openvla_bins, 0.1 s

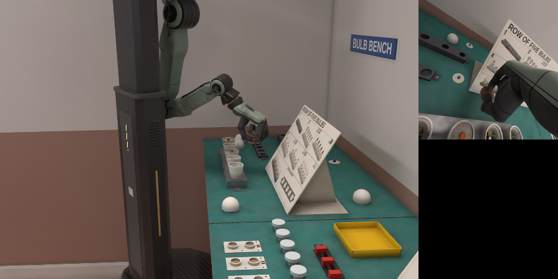R 178 12 1652, 3 96 27, 97 4 -26, 1, tips 22 41 128, 25 68 130, 8 54 75, -14 52 67. Base. Camera 593, -2 -96 -28

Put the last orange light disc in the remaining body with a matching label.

120 132 123 128 120 126 0 128 128 128 128 128 128 128 128 128 128 128 128 128 128 128
